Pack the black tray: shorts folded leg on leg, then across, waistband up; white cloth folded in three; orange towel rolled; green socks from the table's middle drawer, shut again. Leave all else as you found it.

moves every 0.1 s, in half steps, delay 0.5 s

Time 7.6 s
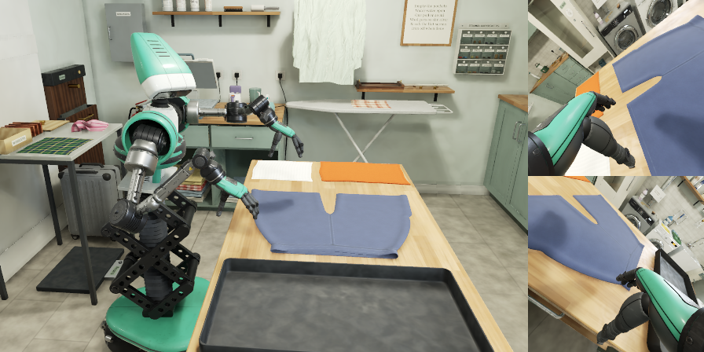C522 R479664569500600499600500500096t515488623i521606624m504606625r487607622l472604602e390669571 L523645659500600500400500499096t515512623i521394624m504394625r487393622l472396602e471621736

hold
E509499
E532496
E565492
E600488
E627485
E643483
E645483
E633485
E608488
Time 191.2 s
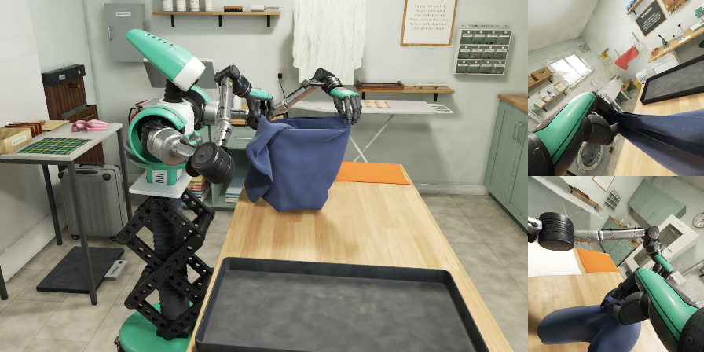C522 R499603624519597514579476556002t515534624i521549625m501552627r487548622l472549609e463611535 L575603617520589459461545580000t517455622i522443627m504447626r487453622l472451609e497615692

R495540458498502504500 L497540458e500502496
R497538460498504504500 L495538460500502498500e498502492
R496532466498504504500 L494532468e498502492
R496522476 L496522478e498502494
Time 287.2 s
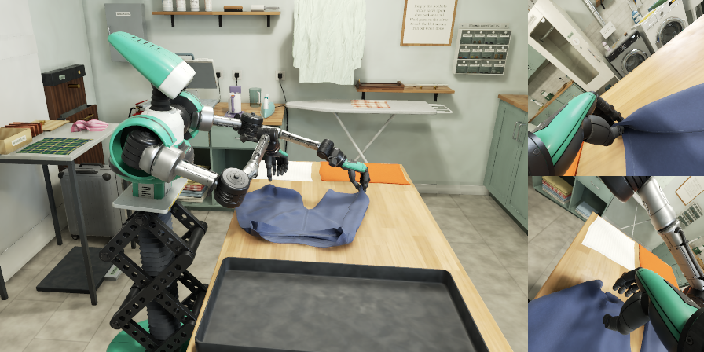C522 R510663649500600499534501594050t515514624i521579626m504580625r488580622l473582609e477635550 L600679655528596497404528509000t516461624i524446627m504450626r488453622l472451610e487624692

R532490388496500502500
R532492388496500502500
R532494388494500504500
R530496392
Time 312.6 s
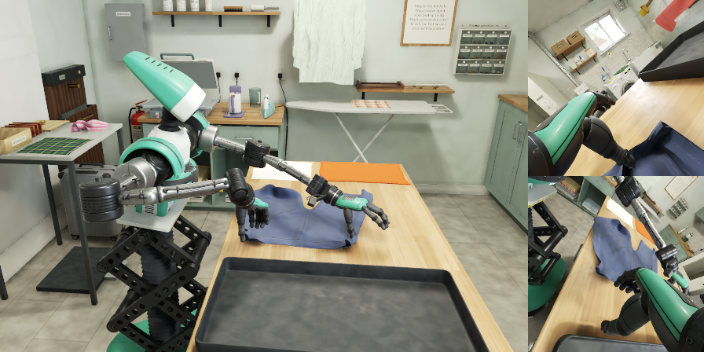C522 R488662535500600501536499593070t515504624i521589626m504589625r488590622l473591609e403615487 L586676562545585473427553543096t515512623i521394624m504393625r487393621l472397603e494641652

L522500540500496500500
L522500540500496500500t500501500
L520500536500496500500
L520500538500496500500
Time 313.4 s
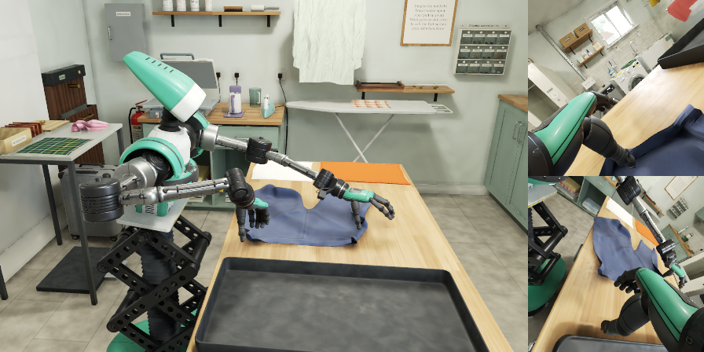C522 R489662535500600501536499593070t515504624i521589626m504589625r488590622l473591609e403615487 L595676579547585476424553537096t515513623i521394624m504393625r487393621l472397603e496641661

L518498538500494500500
L518498538500494500500
L520498536500492500500
L520500536502492500500
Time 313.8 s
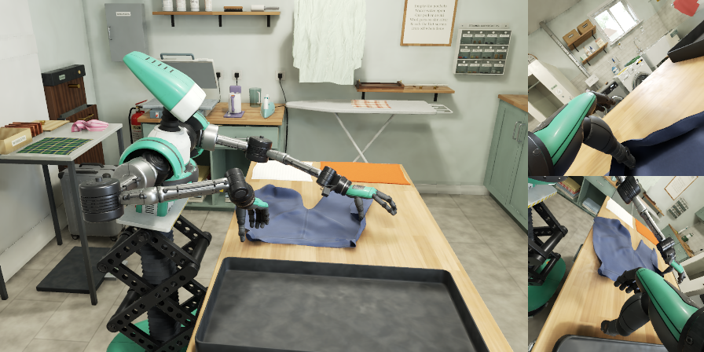C522 R489662535500600501536499593070t515504624i521589626m504589625r488590622l473591609e403615487 L599676587548585478422553535096t516512623i521394624m504393625r487393621l472397603e496641664

L518500538502492500500e502492510
L518500540500492500500t499500500
L518498540500494498500
L518500538500494500500
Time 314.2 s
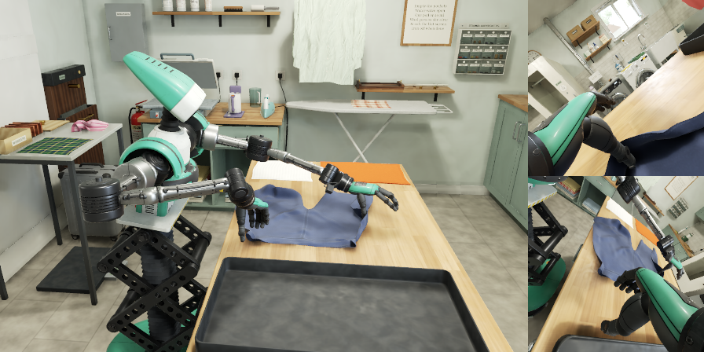C522 R489662535500600501536499593070t515504624i521589626m504589625r488590622l473591609e403615487 L603676595549585480421553531096t516512623i521394624m504393625r487393621l472397603e496641667

L518500538500492500500t499500500
L518498536500492500500
L514498530500494500500
L510498522500496500500
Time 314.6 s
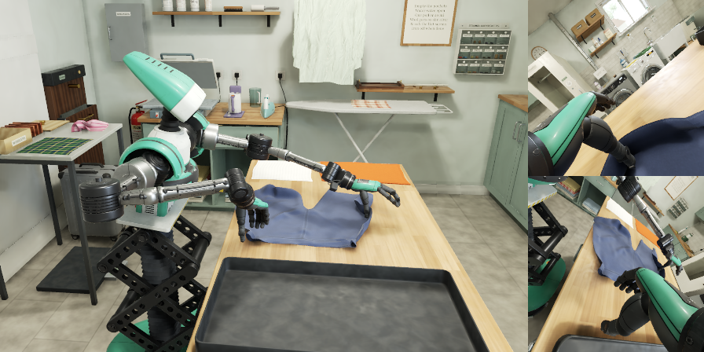C522 R489662535500600501536499593070t515504624i521589626m504589625r488590622l473591609e403615487 L607676601549585483419552527096t516512623i521394624m504393625r487393621l472397603e497640668

L504500512
hold
hold
hold
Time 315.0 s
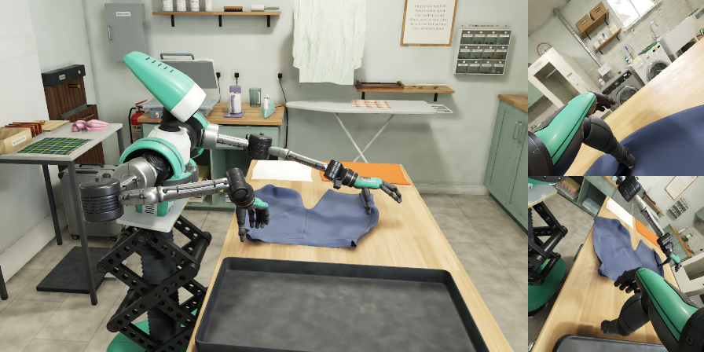C522 R489662535500600501536499593070t515504624i521589626m504589625r488590622l473591609e403615487 L610676610550585485418552523096t515512623i521394624m504393625r487393621l472397603e497640670

hold
hold
hold
hold
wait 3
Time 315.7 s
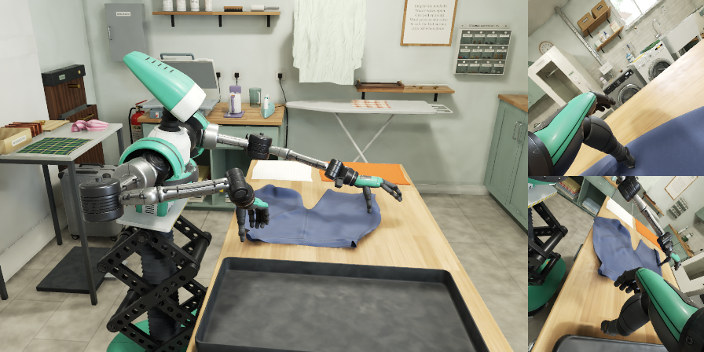C522 R489662535500600501536499593070t515504624i521589626m504589625r488590622l473591609e403615487 L611676611550585486418552523096t515512623i521394624m504393625r487393621l472397603e497640670

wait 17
L504498510500498500500
L508498518
L512498530500496498500
L514500536500494498500
L516500542500494498500
L516500542500494500500
L516500542500494500500
L516498540500494498500
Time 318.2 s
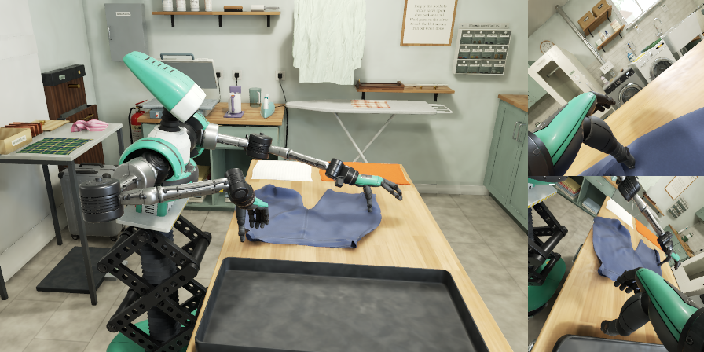C522 R489662535500600501536499593070t515504624i521589626m504589625r488590622l473591609e403615487 L612676614551585487418553521096t515512623i521394624m504393625r487393621l472397603e497640671

L516498540500494498500
L516498540500494498500
L516498540500494498500
L516498542500494498500
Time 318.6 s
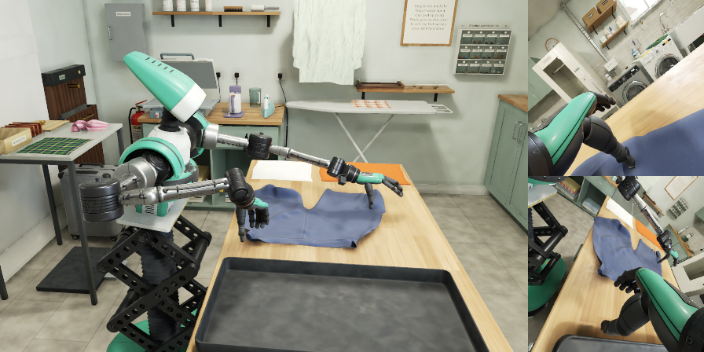C522 R489662535500600501536499593070t515504624i521589626m504589625r488590622l473591609e403615487 L616676623552585489417553518096t515512623i521394624m504393625r487393621l472397603e496640673

L516500542
L516500540500496500500
L516500540500494500500
L516498540500494498500
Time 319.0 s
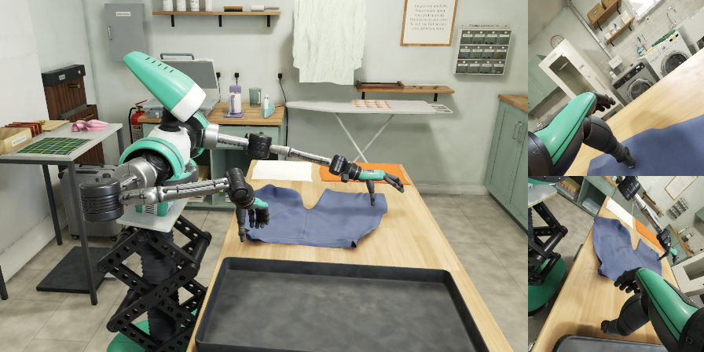C522 R489662535500600501536499593070t515504624i521589626m504589625r488590622l473591609e403615487 L619676630553584491417554515096t515512623i521394624m504393625r487393621l472397603e496640673

L516498542500496498500
L514500542500496498500
L510500542500496500500
L508498544500496500500
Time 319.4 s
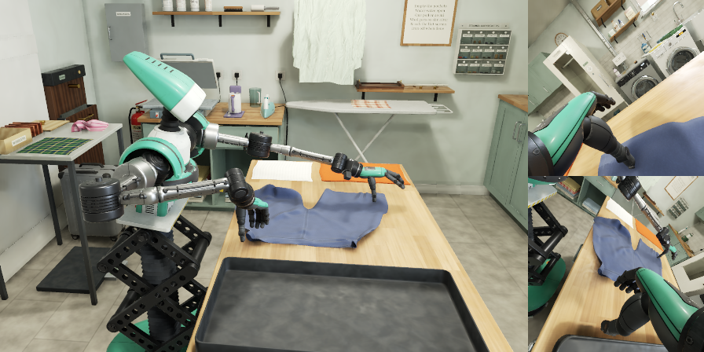C522 R489662535500600501536499593070t515504624i521589626m504589625r488590622l473591609e403615487 L622676638554584492417554512096t515512623i521394624m504393625r487393621l472397603e497639673

L506496548
L504496548
L502494540
L502492530500500502500
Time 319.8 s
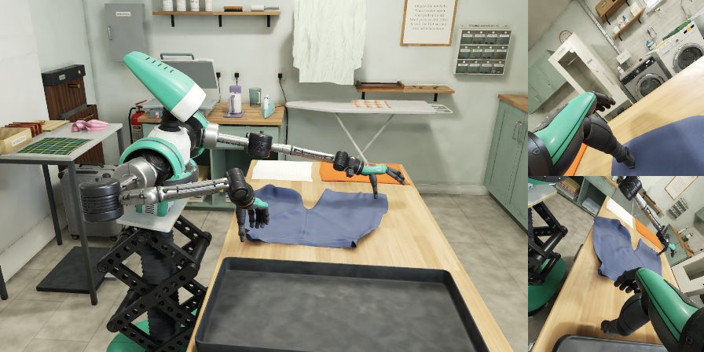C522 R489662535500600501536499593070t515504624i521589626m504589625r488590622l473591609e403615487 L625676648555583494417555509096t515512623i521394624m504393625r487393621l472397603e497638670

L498484520
L492476514500500504500e498482544
L486468516500500506500e496478562
L480462514500500506500e492476564
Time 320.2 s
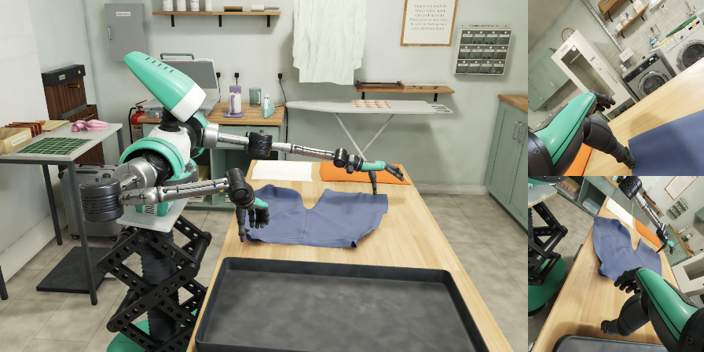C522 R489662535500600501536499593070t515504624i521589626m504589625r488590622l473591609e403615487 L626676656555583495417555508096t515512623i521394624m504393625r487393621l472397603e497638672

L476456512500500506500
L474450510
L474456506500500504500
L480468504
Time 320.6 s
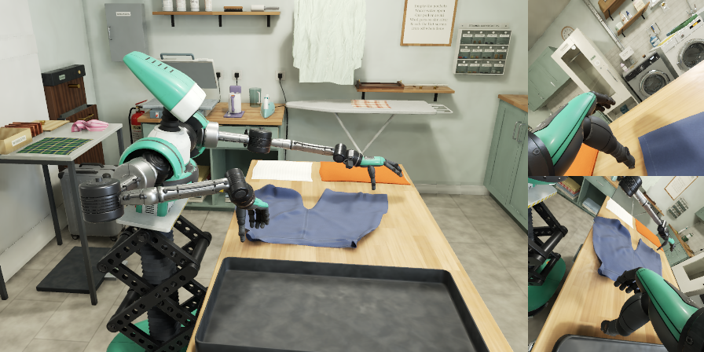C522 R489662535500600501536499593070t515504624i521589626m504589625r488590622l473591609e403615487 L625672660553584495416554508096t515512623i521394624m504393625r487393621l472397603e497636677

L490482500
L496494500
hold
hold
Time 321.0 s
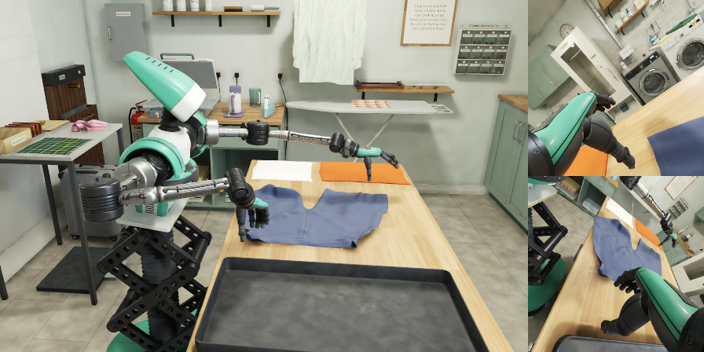C522 R489662535500600501536499593070t515504624i521589626m504589625r488590622l473591609e403615487 L620663663550586495414551508096t515512623i521394624m504393625r487393621l472397603e494631692

hold
hold
hold
hold
hold
